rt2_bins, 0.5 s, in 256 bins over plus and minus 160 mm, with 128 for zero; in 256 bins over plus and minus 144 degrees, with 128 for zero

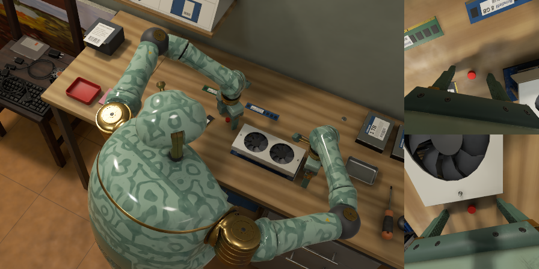R 574 -174 17, 0 0 -100, 93 36 0, 110. L 522 175 17, 0 0 -100, -22 -98 0, 72. Base. Camera -265 -467 1419, 40 39 -83, 73 -69 2

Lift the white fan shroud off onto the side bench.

0 126 130 169 128 128 128 0 120 124 159 126 123 109 87 128 128 128
